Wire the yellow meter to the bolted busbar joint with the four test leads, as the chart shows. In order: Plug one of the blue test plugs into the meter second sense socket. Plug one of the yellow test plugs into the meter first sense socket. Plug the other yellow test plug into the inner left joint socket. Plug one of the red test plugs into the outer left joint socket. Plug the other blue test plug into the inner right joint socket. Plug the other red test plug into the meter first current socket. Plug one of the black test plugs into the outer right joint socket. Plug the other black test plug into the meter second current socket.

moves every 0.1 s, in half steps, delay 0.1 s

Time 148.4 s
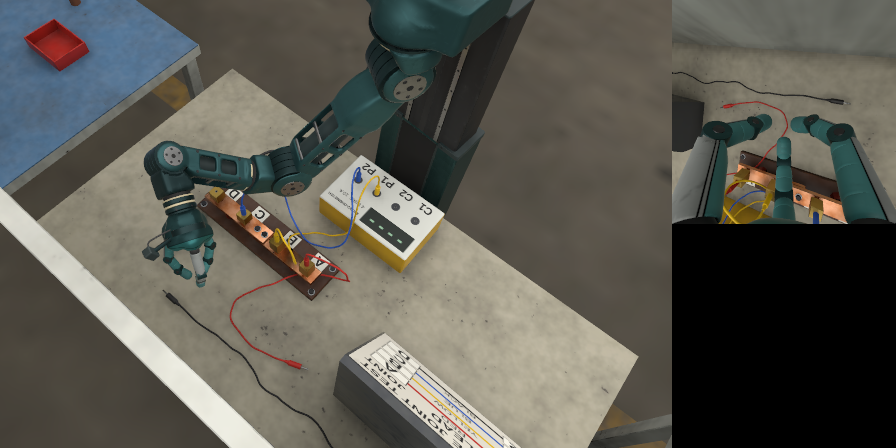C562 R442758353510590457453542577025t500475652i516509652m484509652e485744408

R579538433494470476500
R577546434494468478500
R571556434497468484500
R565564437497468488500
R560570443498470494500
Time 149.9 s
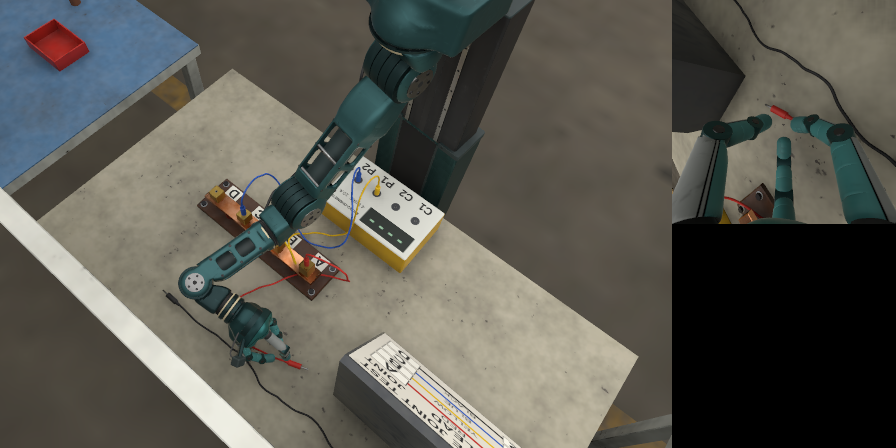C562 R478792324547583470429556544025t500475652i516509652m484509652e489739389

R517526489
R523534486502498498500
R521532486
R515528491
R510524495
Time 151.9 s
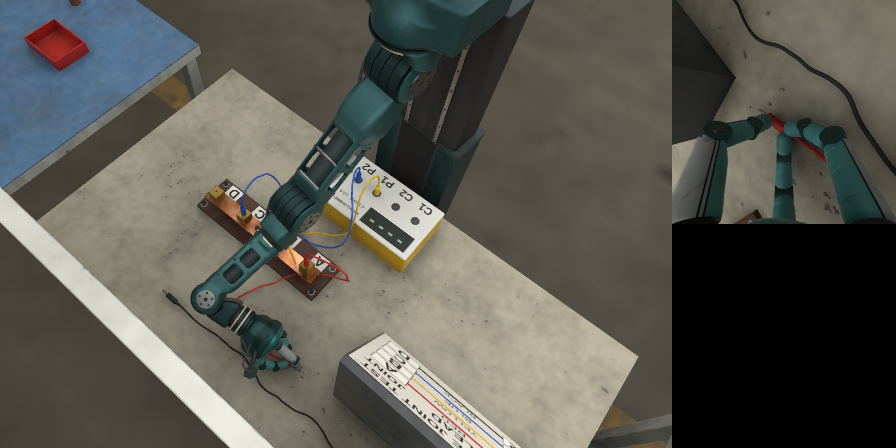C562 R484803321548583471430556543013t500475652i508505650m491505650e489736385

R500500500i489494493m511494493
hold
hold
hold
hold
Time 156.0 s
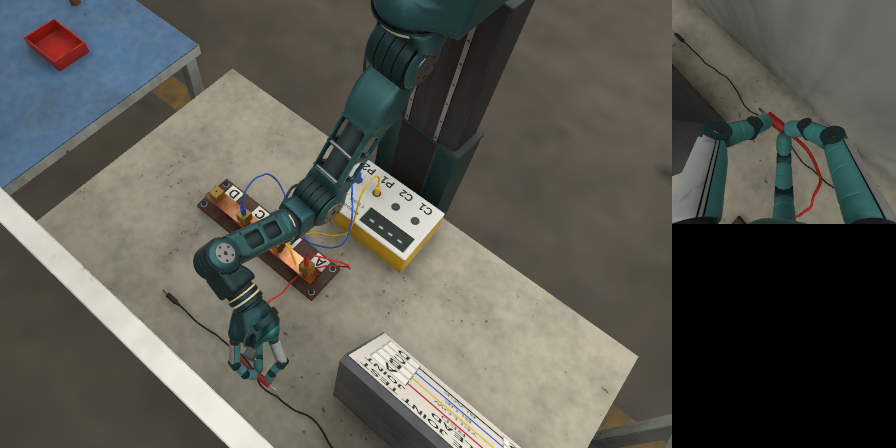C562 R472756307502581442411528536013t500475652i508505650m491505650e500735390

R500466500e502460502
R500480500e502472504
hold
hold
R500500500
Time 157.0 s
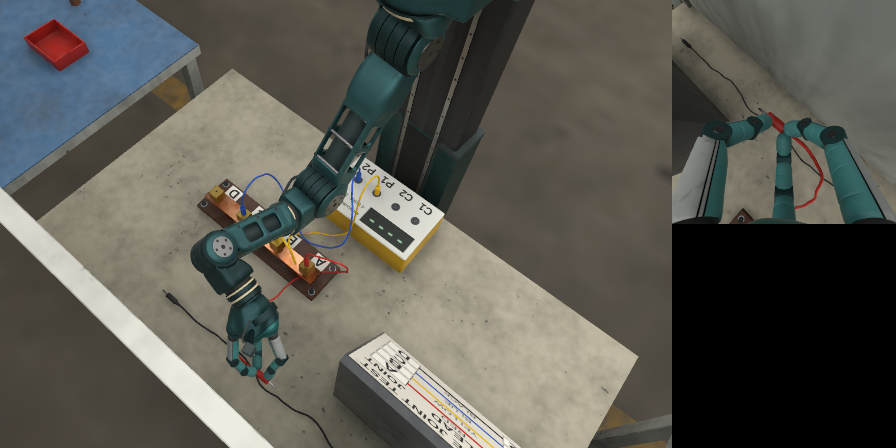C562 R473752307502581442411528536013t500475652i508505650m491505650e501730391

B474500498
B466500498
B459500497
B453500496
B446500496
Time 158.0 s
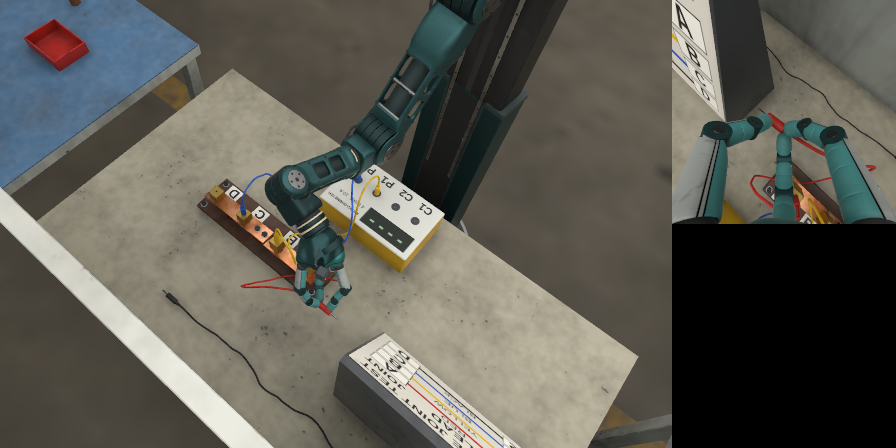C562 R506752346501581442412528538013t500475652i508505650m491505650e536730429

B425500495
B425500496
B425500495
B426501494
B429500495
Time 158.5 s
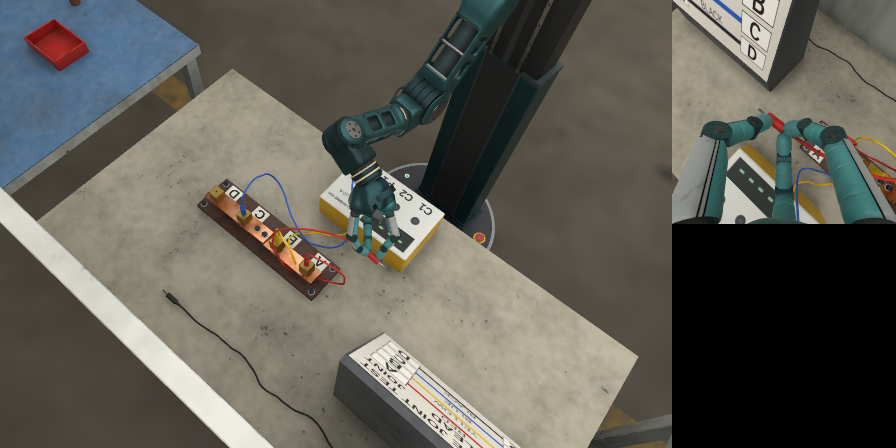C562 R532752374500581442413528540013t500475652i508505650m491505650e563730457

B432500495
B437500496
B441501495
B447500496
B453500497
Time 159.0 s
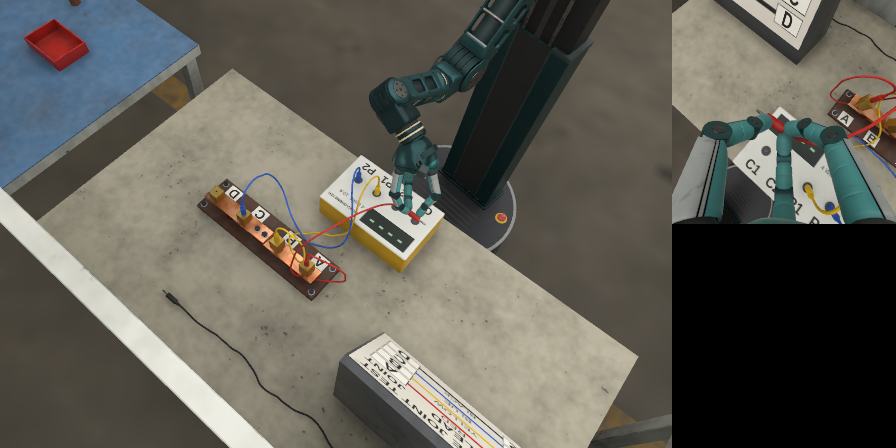C562 R553752398498581442413528541013t500475652i508505650m491505650e586730480

B460500498
B467500497
B475500498
B483500499
B491500499
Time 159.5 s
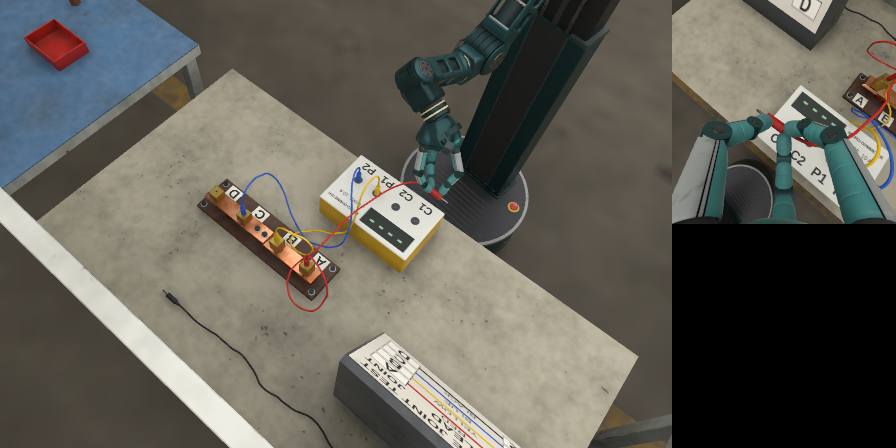C562 R564751409498581442414528542013t500475652i508505650m491505650e598730490

hold
hold
hold
hold
hold
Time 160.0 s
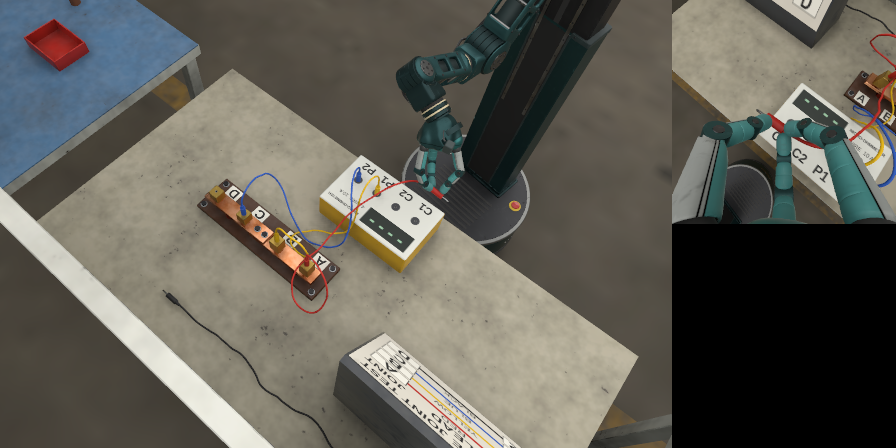C562 R564752409498581442414528542013t500475652i508505650m491505650e598730491

hold
hold
hold
R498504500505498508500
R498506500509496513500
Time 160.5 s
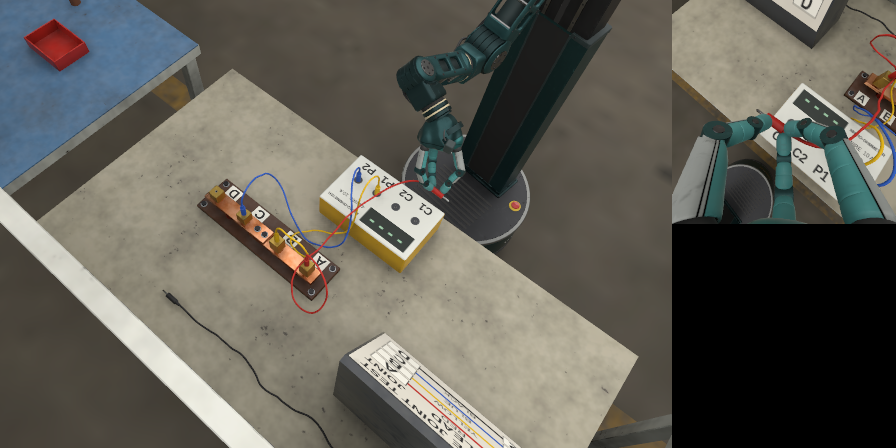C562 R564752409497582443413526542013t500475652i508505650m491505650e598730491

R500508498514496521500
R502508498518494525500
R502510496522492528500
R502512494524492528500
R502512494524492528500
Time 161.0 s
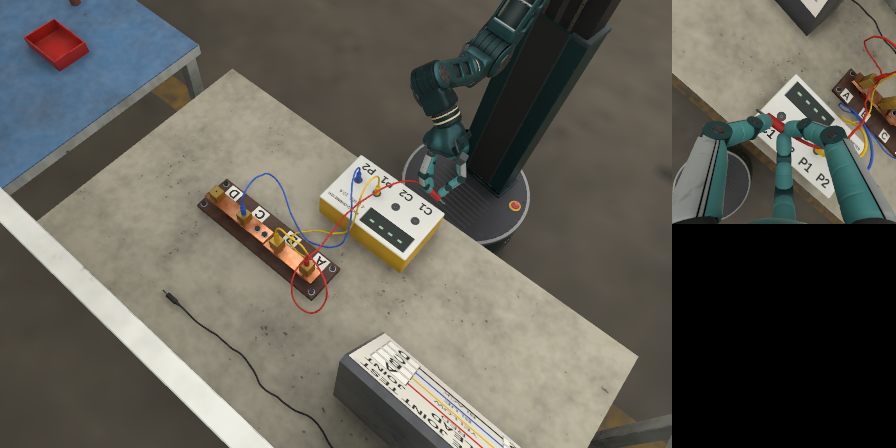C562 R564755409481588456408500539013t500475652i508505650m491505650e601728486

R501510492524490528500
R499508492524490528500
R499508490524490528500
R497508490526490528500
R495506488526490528500
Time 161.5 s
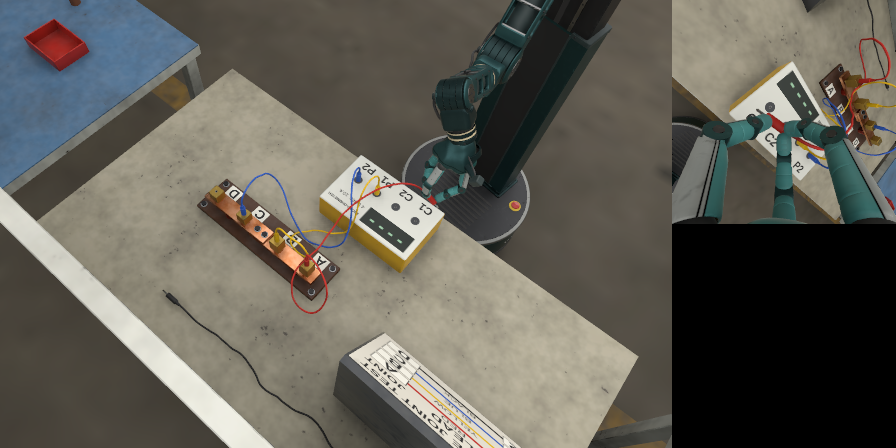C562 R563757407462588473409469527013t500475652i508505650m491505650e604725478

R493508489524490528500
R491508489522488528500
R491508489522488526500
R489510489520488524500
R487516491518490523500
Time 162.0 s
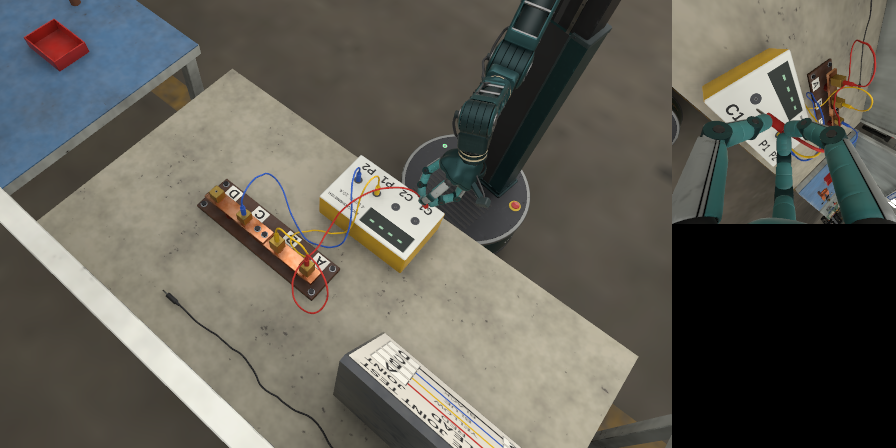C562 R560760404443581486418444509013t500475652i508505650m491505650e608721470

R489524493516490519500
R491532493511492513500
R494538497507496509500
R498526500
hold
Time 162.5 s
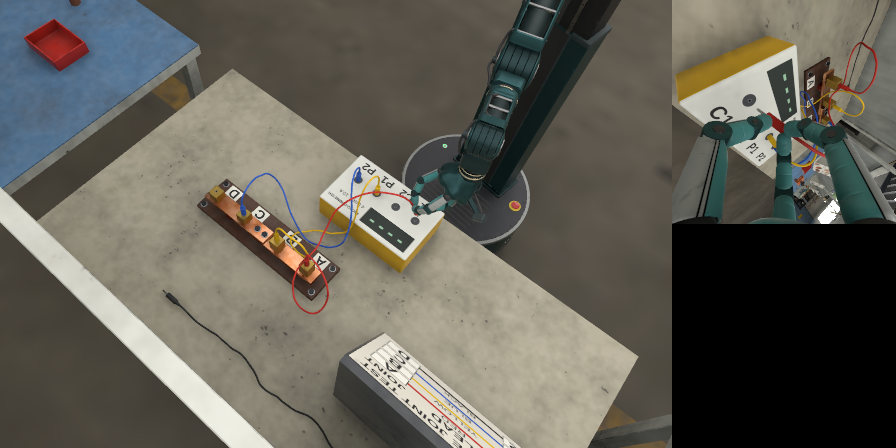C562 R558767403435575490424435499013t500475652i508505650m491505650e610720468

R500500500
hold
hold
R500510498
R502522498502498500500
R502524500
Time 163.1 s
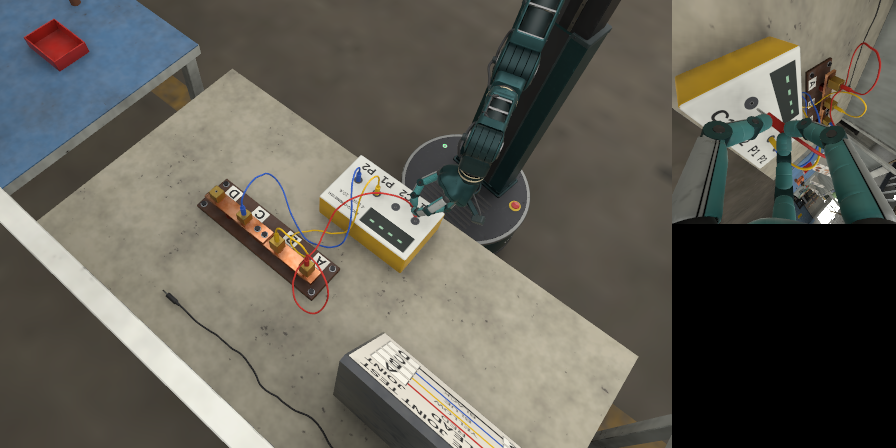C562 R558769403435575490424435499013t500475652i508505650m491505650e610720468

R500516500500500500500
R498510502
R498506502
R496504502
R496504502
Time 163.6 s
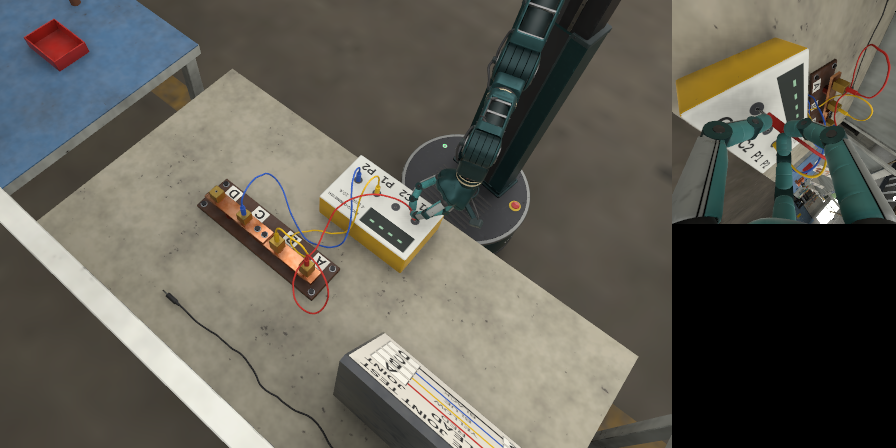C562 R557772403435575490424435499013t500475652i508505650m491505650e610720468

R500504500
R504504500
R510502501
R514498501
R516498501
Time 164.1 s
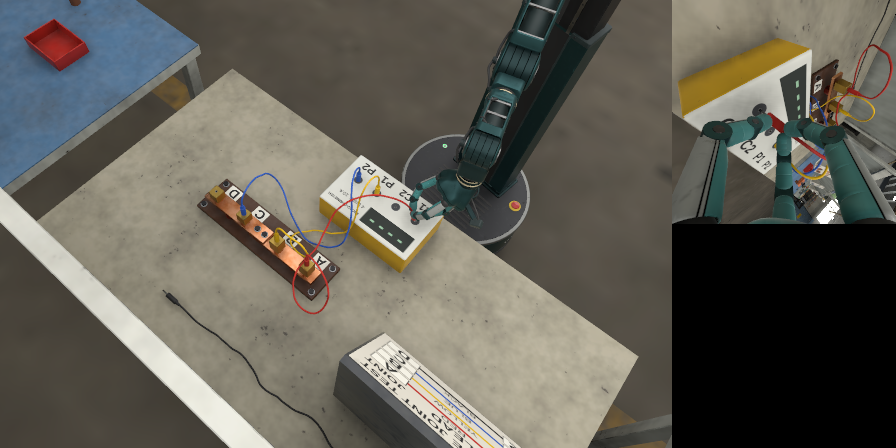C562 R559773404435575490424435499013t500475652i508505650m491505650e611721469

R516500501
R514502501
R510502501
R506504502
hold
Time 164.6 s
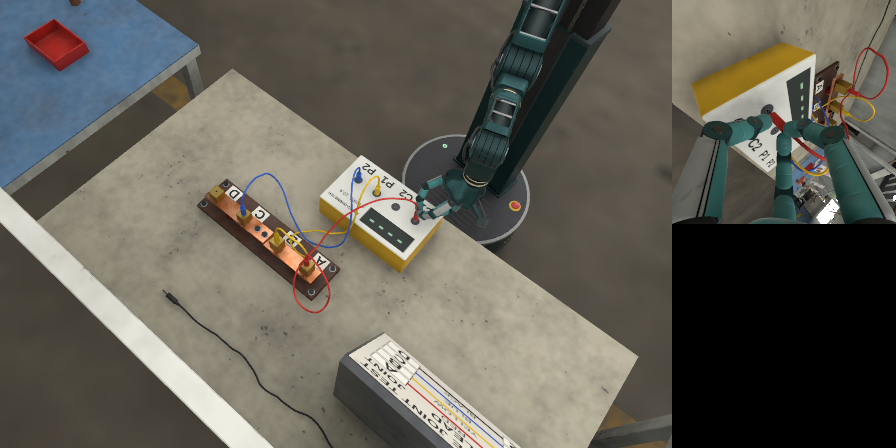C562 R562773404435575490424435499012t500475652i507504650m492505650e613723470

hold
hold
hold
hold
R500508500
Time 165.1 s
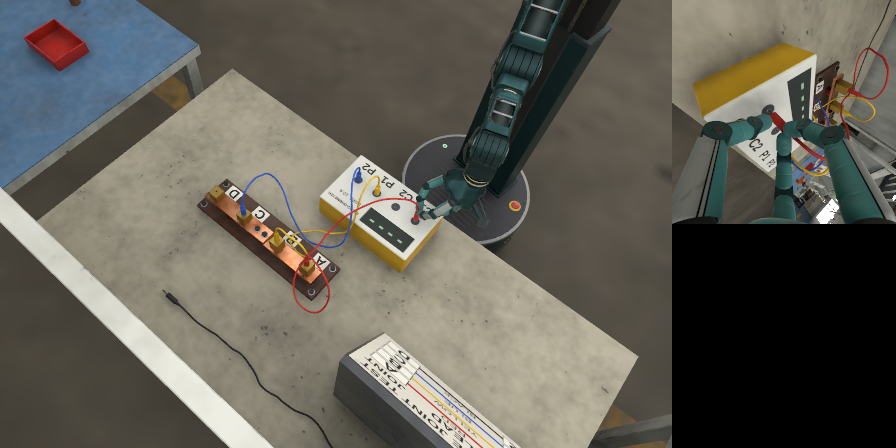C562 R562773404435575490424435499012t500475652i507504650m492505650e613723470

R500516500
R500522500
R500524498
R500526500
R500530500
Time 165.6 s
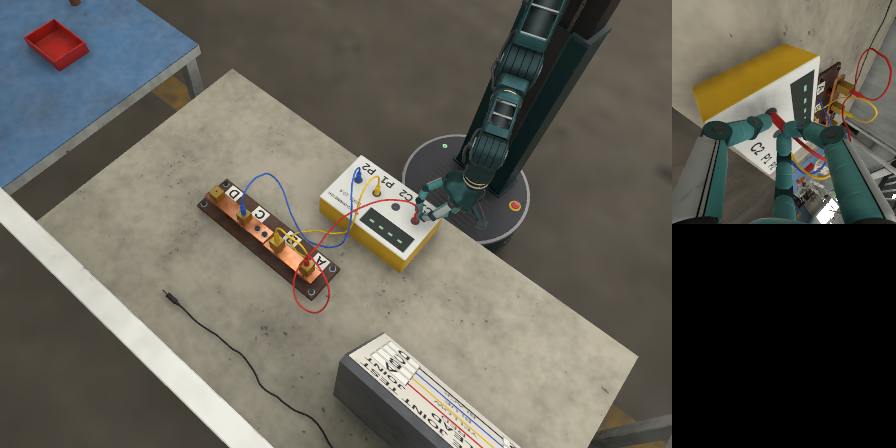C562 R562775404434575489425434499013t500475652i507504650m491505649e613722470

R500528500
R498520498
hold
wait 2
R498510500
R498500500
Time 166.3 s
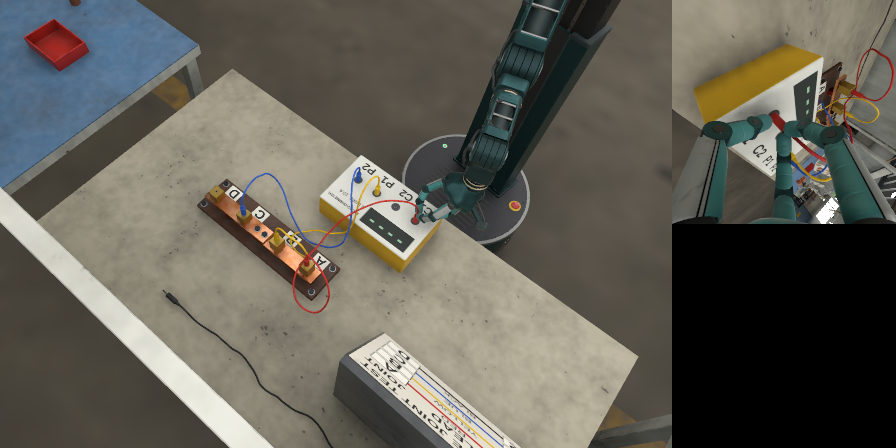C562 R562776404434575489425434499013t500475652i508504650m491505649e613723470

R498496498
R498494498
R498494500
hold
hold
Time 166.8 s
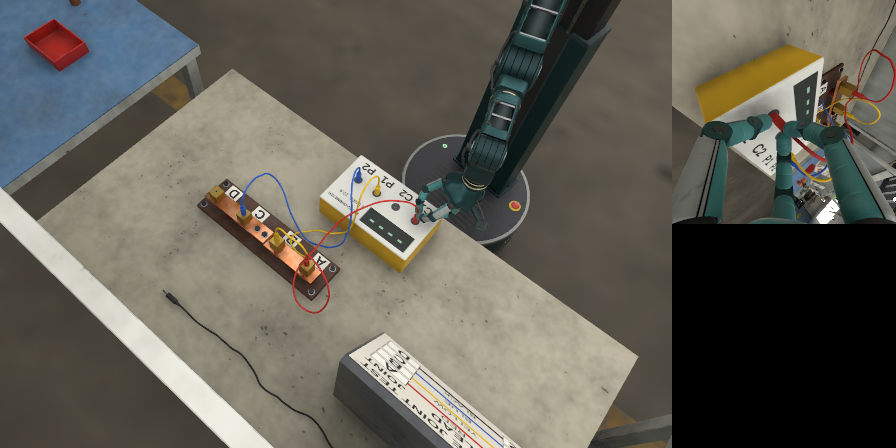C562 R562776404435576490424435498012t500475652i507504650m492505650e613723470

hold
Ri509505499m491505499
hold
Ri509505499m491505499
Ri507504501m493504501
Ri502501503m498501503
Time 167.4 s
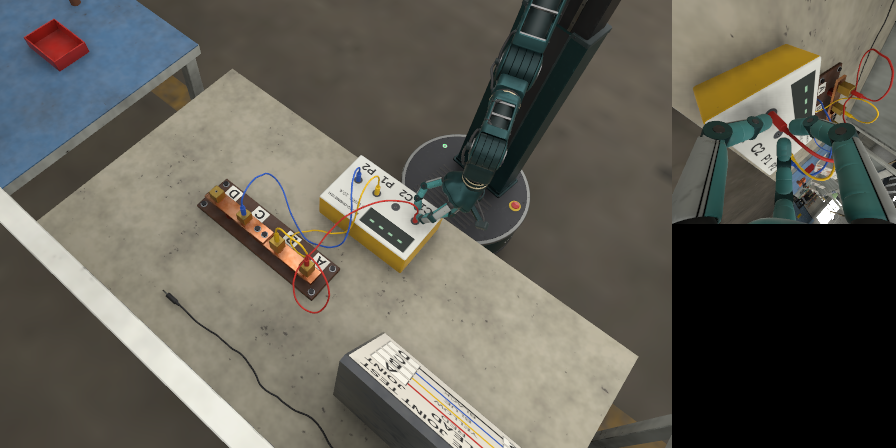C562 R562775404435575490424435499025t500475652i515509648m484509648e613723470

Rm501499503
Ri498499503m503498503
hold
hold
hold
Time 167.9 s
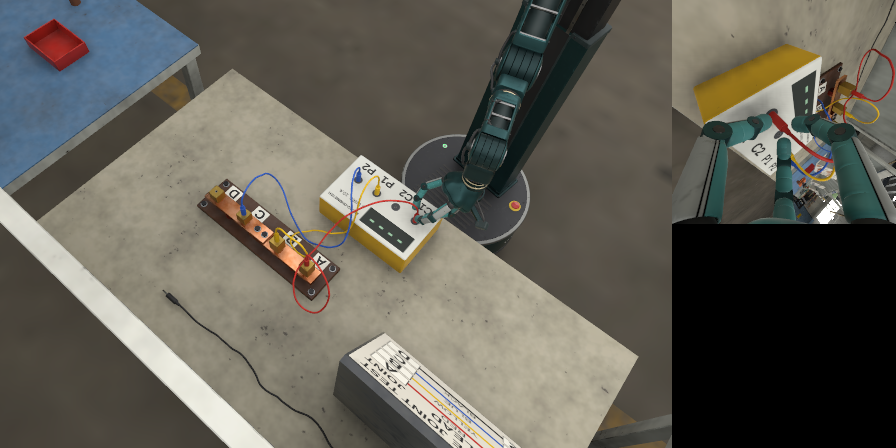C562 R562775404435575490424435499025t500475652i516509652m484509652e613723470

hold
R510484501
R522466502
R533444505
R535432505
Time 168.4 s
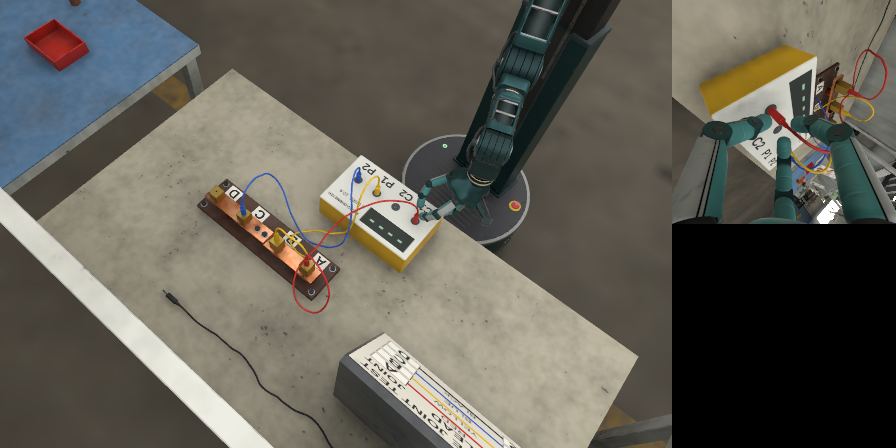C562 R566769404435575489424435498024t500475652i516509652m485509652e615724471

R524430498498496502500
R509438485497490506500
R490450473495482510500
R473458462493476515500
R457466461493470517500
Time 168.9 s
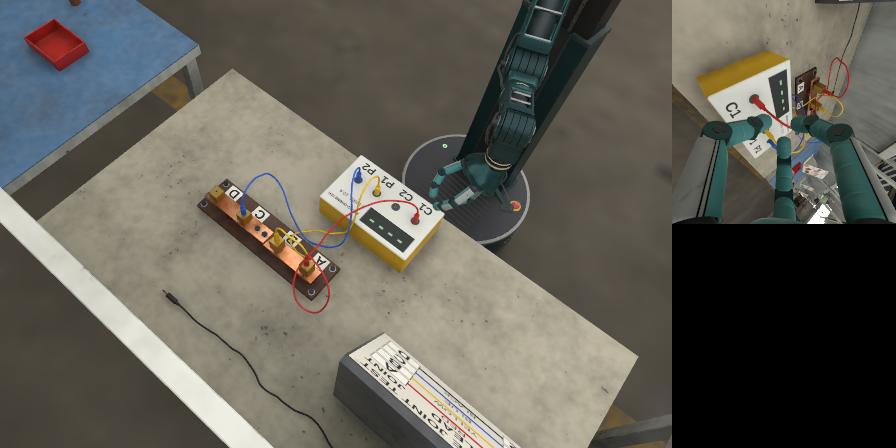C562 R567754399432570479429430492024t500475652i516509652m485509652e615723469

R447470464495468518500
R436476475502466520500
R427482486506466522500
R422488498510468521500
R416490509516468519500
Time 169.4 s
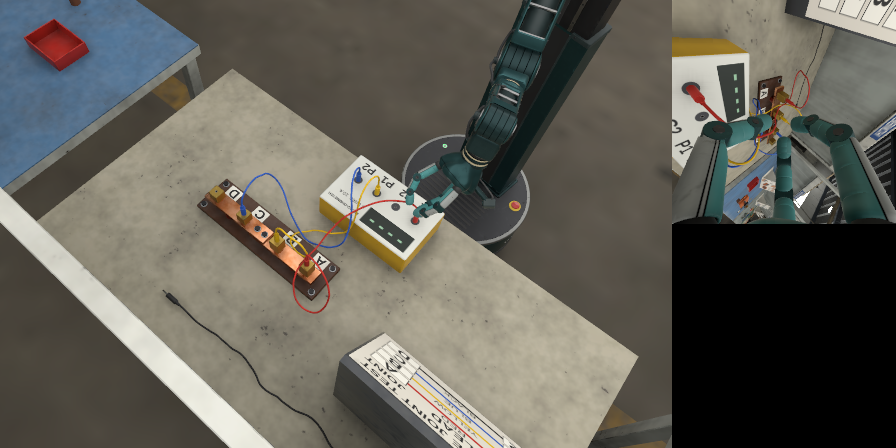C562 R549748393430559459448419472024t500475652i516509652m485509652e609719468

R414494523519470516500
R413496535523472514500
R416500549527474512500
R419500559529476510500
R423504568531476508500
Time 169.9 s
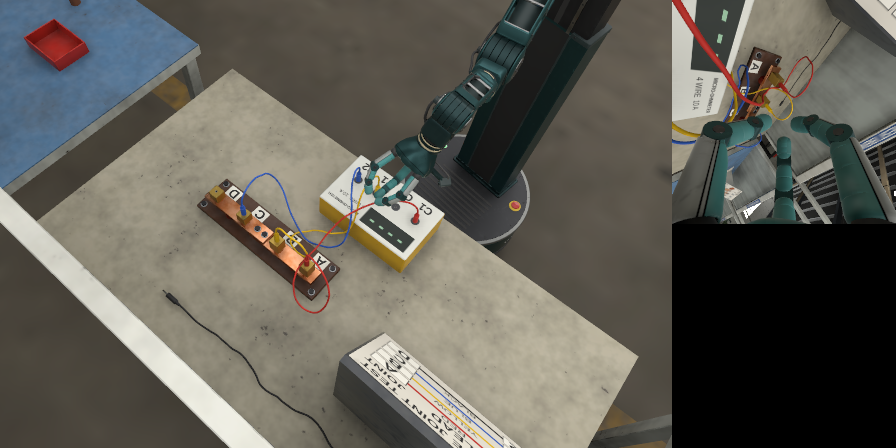C562 R527747403434560455468423444024t500475652i516509652m485509652e598715470

R428506576532478503500
R434504582534480501500
R439504585534480499500
R447504591534480495500
R455502594534480493500
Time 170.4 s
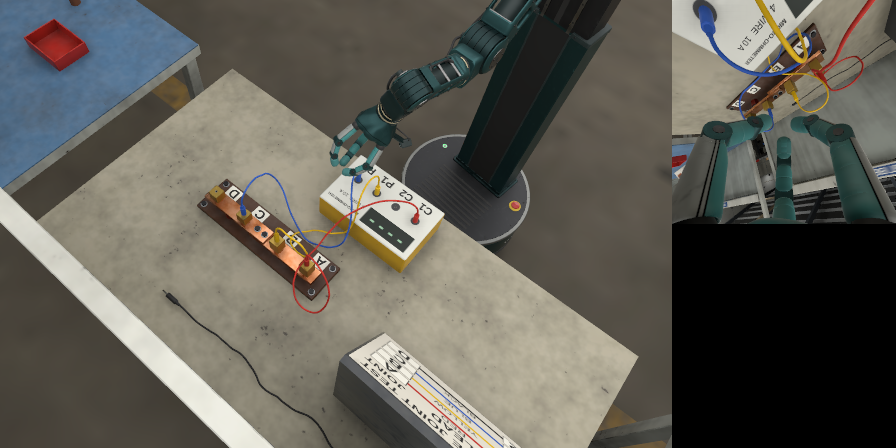C562 R511749424443573462482444419024t500475652i516509652m485509652e587712476

R461500593534480493500
R468500595534482493500
R476498594535482491500
R481496592535482489500
R487496587533480487500
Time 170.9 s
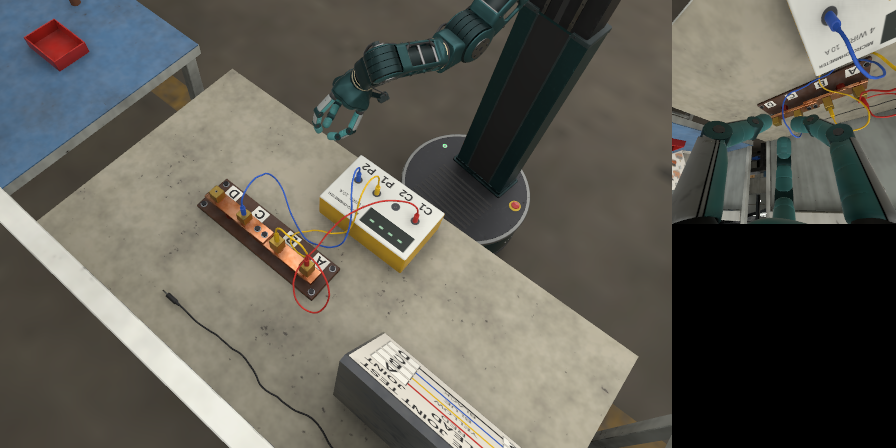C562 R503749449454586477494471404024t500475652i516509652m485509652e580711483

R493494585531480487500
R497492583531480487500
R500490576533480487500
R504488570531480487500
R507488562529482490500
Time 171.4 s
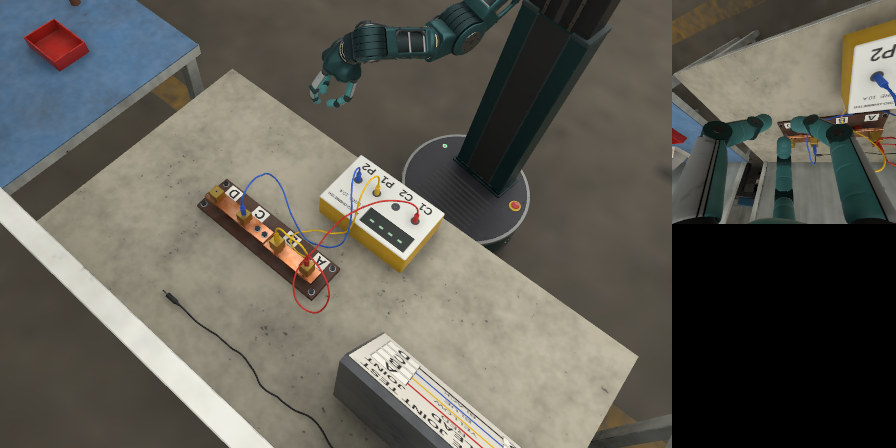C562 R503747470467594495511499401024t500475652i516509652m485509652e578712488

R508488553527484490500
R508488544523486490500
R507490534517488493500
R506492526514490495500
R503494514
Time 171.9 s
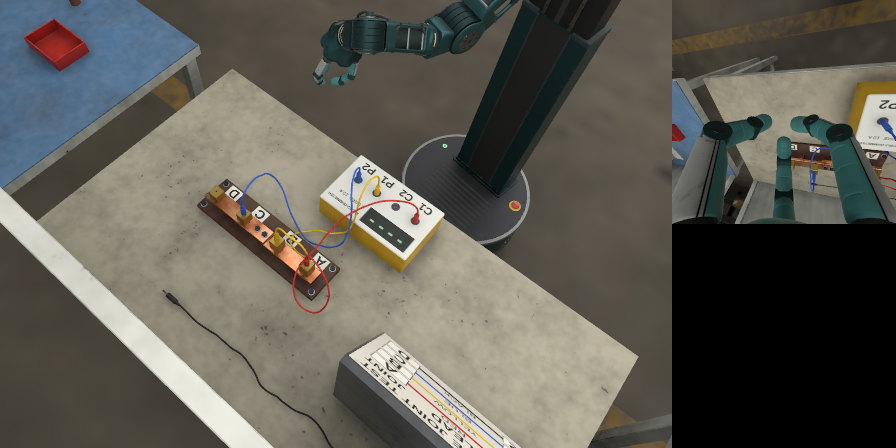C562 R505744482474596509523516404024t500475652i516509652m485509652e578713490

R500498504504498500500
R500500500502500500500
hold
hold
B504500500
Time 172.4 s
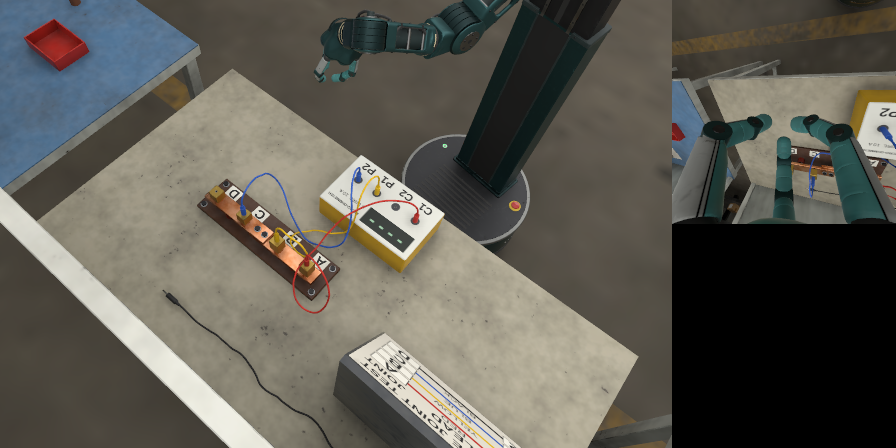C562 R505744482474596511524517405024t500475652i516509652m485509652e578713490

B511500501
B519500502
B527500503
B535500504
B542500505
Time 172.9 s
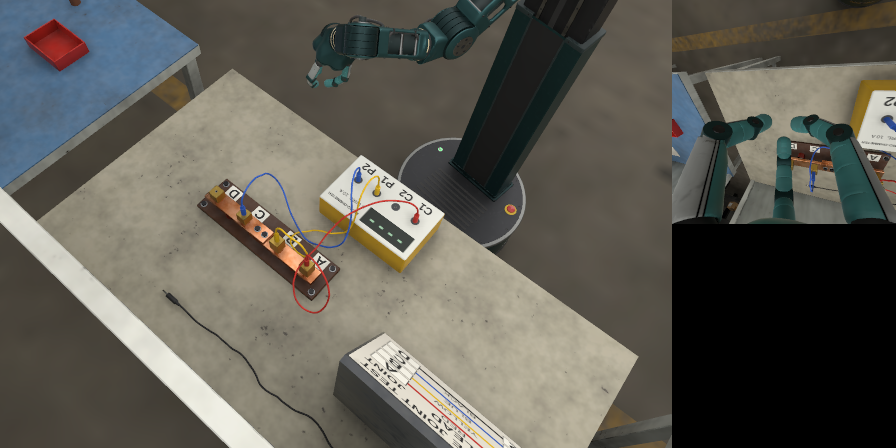C562 R497744475474596511525517405024t500475652i516509652m485509652e570713482

B548500505
B554500506
B560500506
B565501507
B569501508
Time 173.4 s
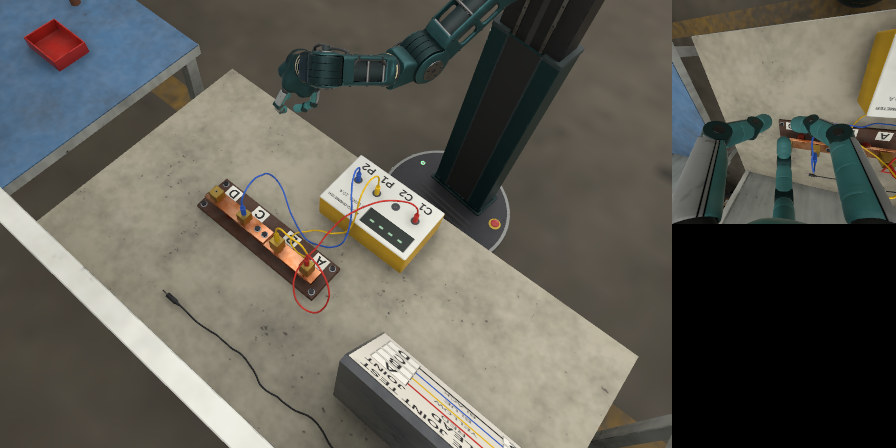C562 R477744452474596510527517405024t500475652i516509652m485509652e550713461

B572501507
B574500506
B575500506
B575501508
B574501509
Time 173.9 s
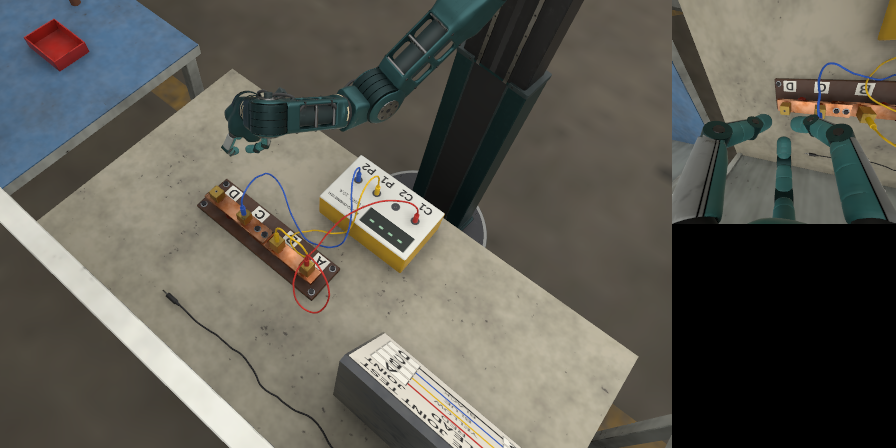C562 R451744422474596510529517406024t500475652i516509652m485509652e524713433

B573501507
B571500505
B568500506
B564500507
B559501507
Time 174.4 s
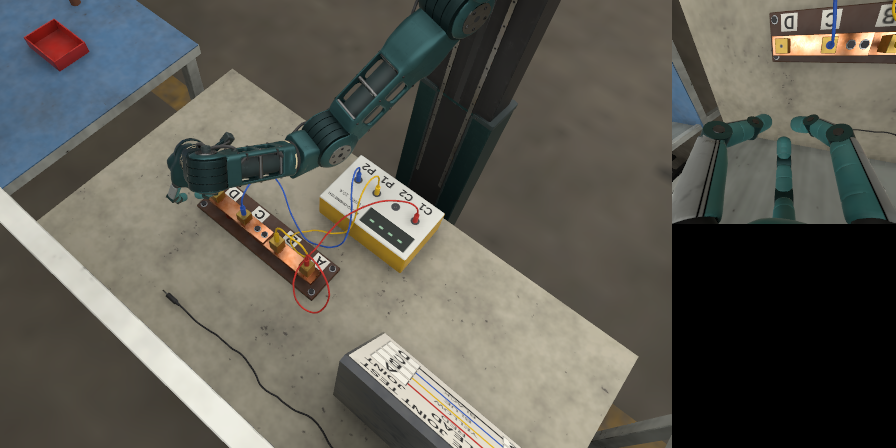C562 R427744392474596509532517407024t500475652i516509652m485509652e500713406

B553500506
B547500504
B540500503
B533500504
B526500503
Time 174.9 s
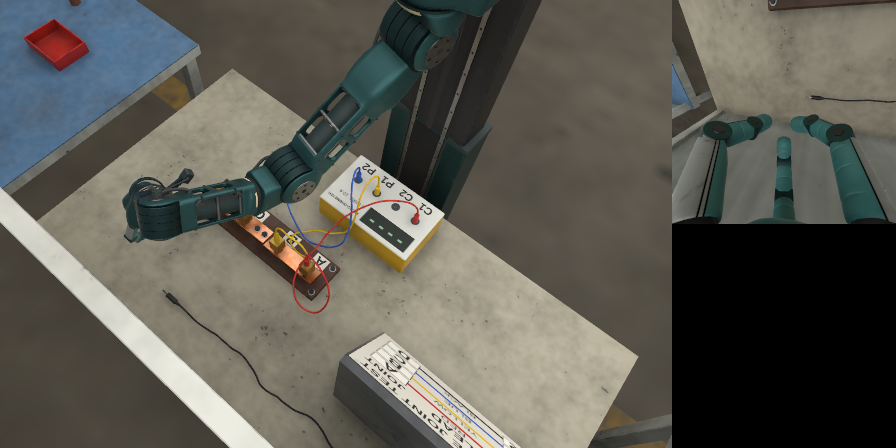C562 R412744373474596509533517407024t500475652i516509652m485509652e485713387

B518500502
B510500501
hold
hold
hold
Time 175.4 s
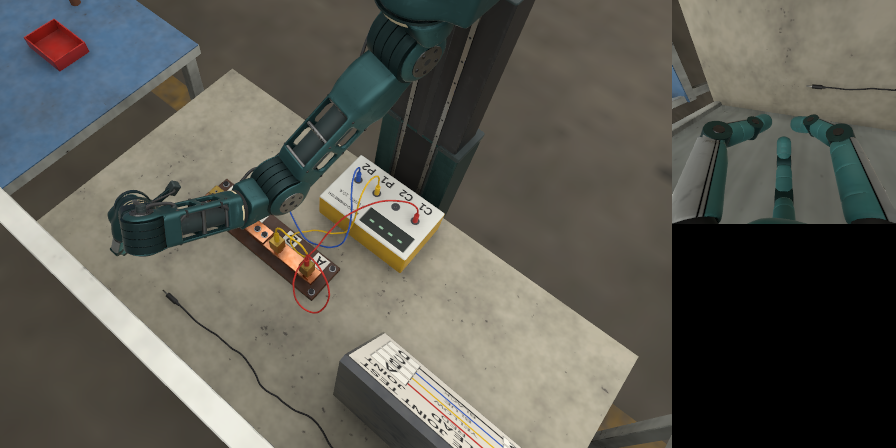C562 R409744369474596508534517407024t500475652i516509652m485509652e482713383

hold
hold
hold
R500504500
R502514502e500514500
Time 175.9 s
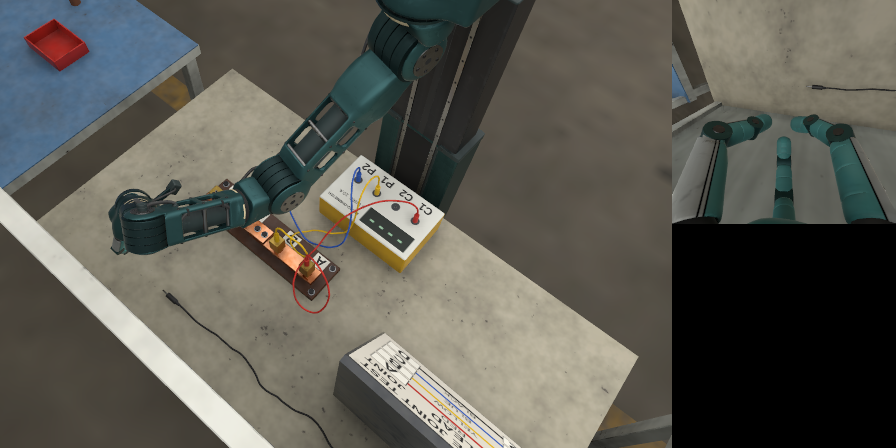C562 R409744369473596508533517407024t500475652i516509652m485509652e482713384

R502530502e500530500
R500546500e500542500
R498552498e502546500
R498550498e500546500
R500546500e500546500
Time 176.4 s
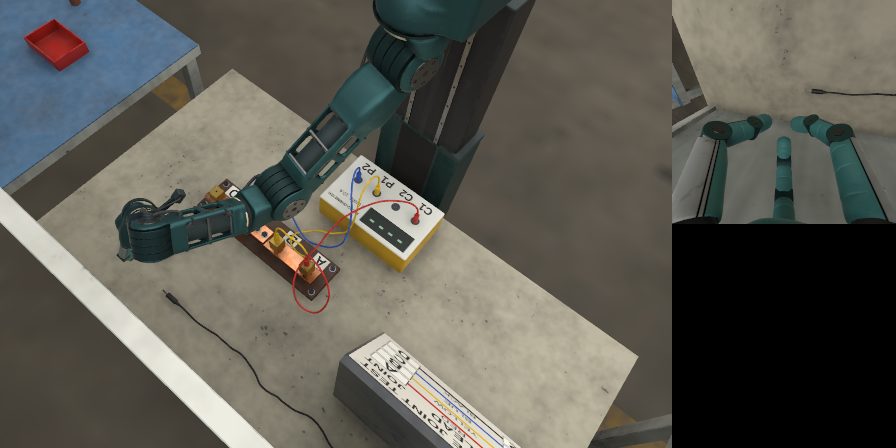C562 R409755369474596508533517407024t500475652i516509652m485509652e482723384

R500544500e500544500
R502542502e500544500
R500542500e500544500
R500540500e500544500
R500532500e498540498
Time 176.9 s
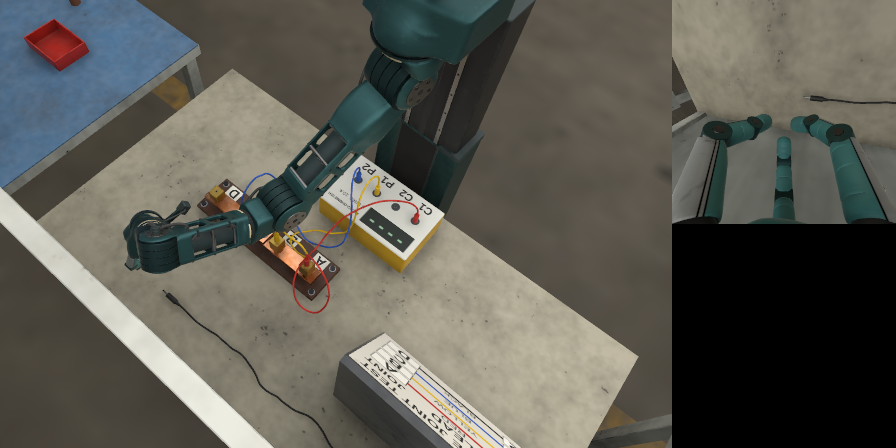C562 R409767369473596508533517407024t500475652i516509652m485509652e482735384

R500516500e498524498
hold
hold
hold
hold
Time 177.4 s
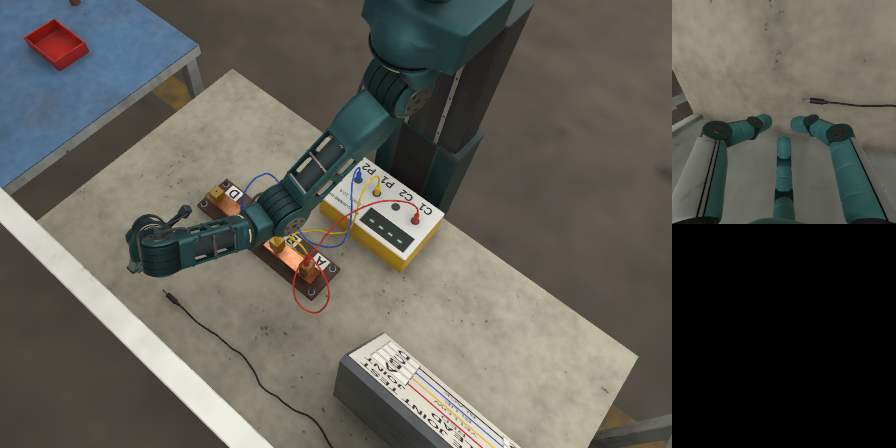C562 R409768369473596508533517407024t500475652i516509652m485509652e482738384

R500492500506496500500
R500486496510492501500
R508498475516484499500
R519518456520480498500
R528534448526476500500
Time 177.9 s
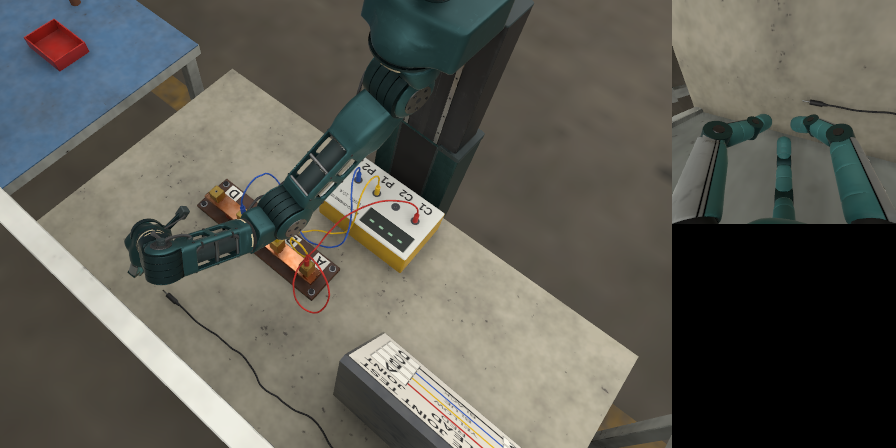C562 R411768365473595516542526413024t500475652i516509652m485509652e484737380

R534544451529476506500
R535550457529474508500
R533552465527474508500
R530550469525474508500
R526550474523476508500
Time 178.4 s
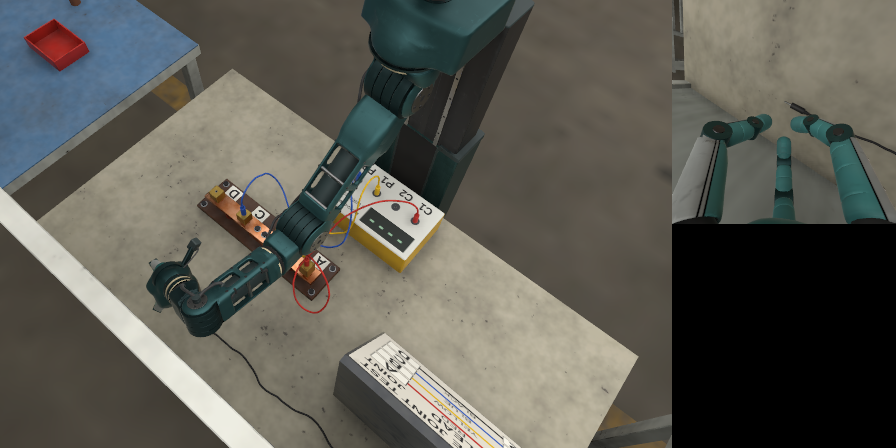C562 R419780355462587531558549434024t500475652i516509652m485509652e495742375

R520546478519478509500
R517544485517480507500
R509540491512484505500
R504538498508488503500
R500524500
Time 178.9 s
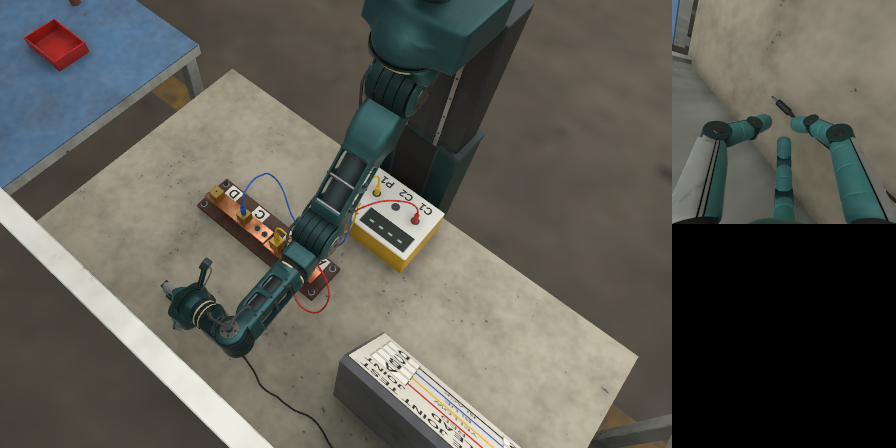C562 R422791351452580536564560452024t500475652i516509652m485509652e500746374

hold
R500500500500498500500
hold
R500500500500500500500
hold
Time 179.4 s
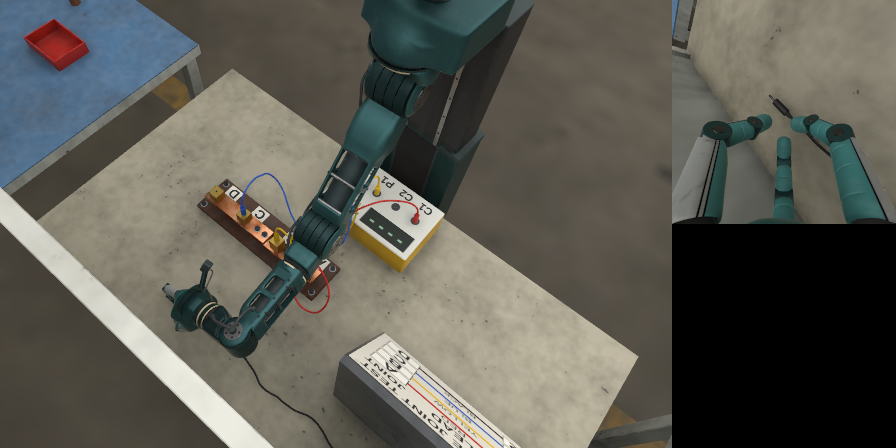C562 R422792351451580536564560453024t500475652i516509652m485509652e501746375

R500500500
R498502502
R491512509500502500500
R479524516
R473532518500504500500
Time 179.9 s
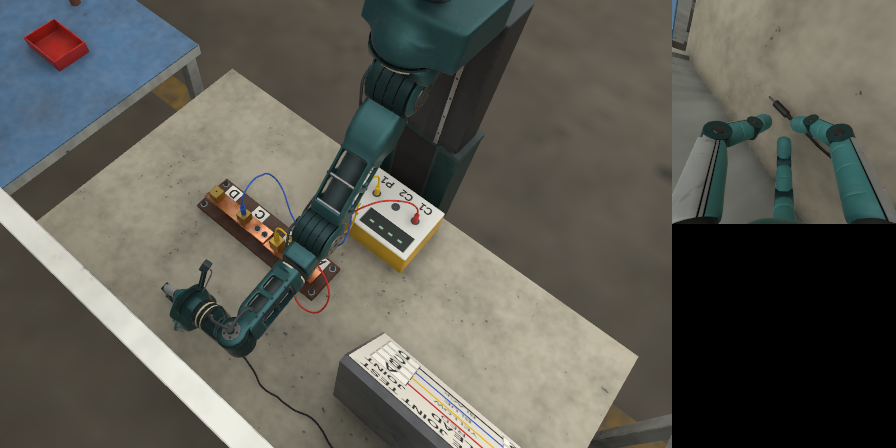C562 R420795353452580536564560452024t500475652i516509652m485509652e499745374

R473532516
R481528512
R491524507
R496516502
R500514502
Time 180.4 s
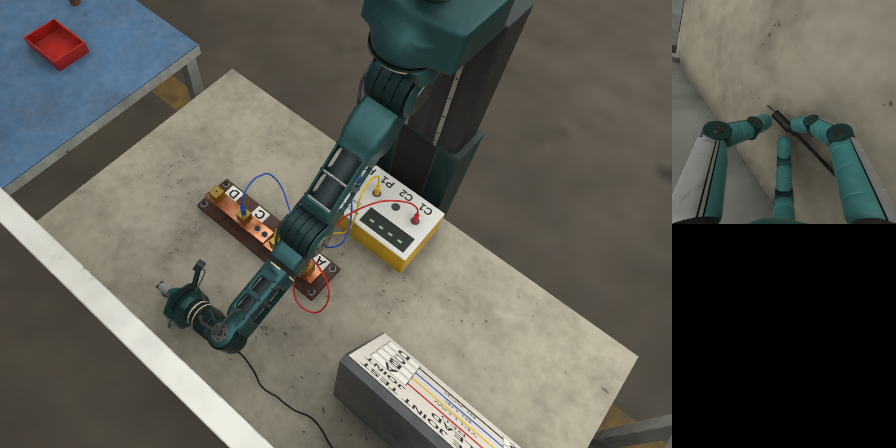C562 R416802356452580537563560451024t500475652i515509652m485509652e494739372

hold
hold
R500506502500502498500i502501501m498501501
Ri503501502m497502502
Rm496502502
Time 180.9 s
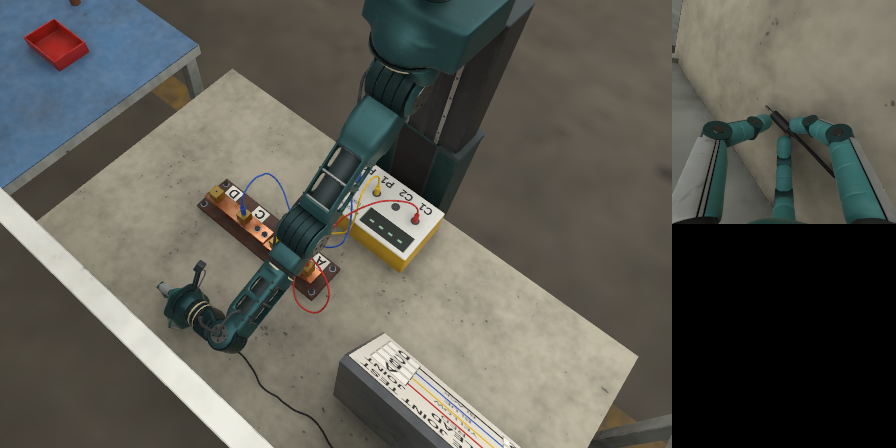C562 R416802356453580537563560451023t500475652i514508652m486508652e493737371

Ri493496501m507496501
Ri482490489m518490489
Rm516491489
Ri489494491m510495492
Ri490495493m509496494
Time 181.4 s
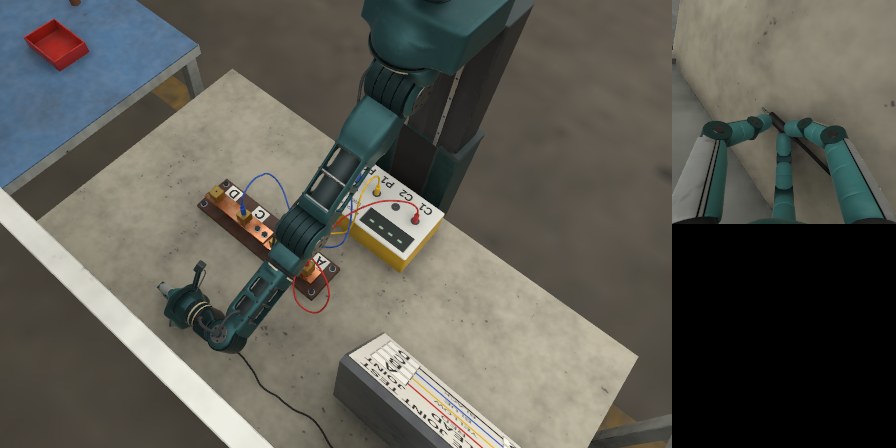C562 R416803356453580537563560451014t500475652i508505649m491505650e493737371

Ri491495494m510496495
Rm510496495
hold
hold
hold
R500490498
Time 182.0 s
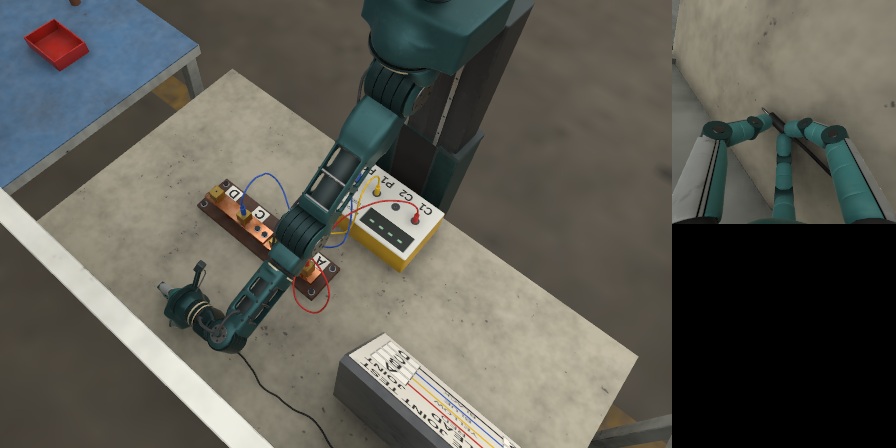C562 R416803356453580537563560451014t500475652i508505649m490506650e493737371

R500480500
R500472500
R500470502
R500468500
R500470500
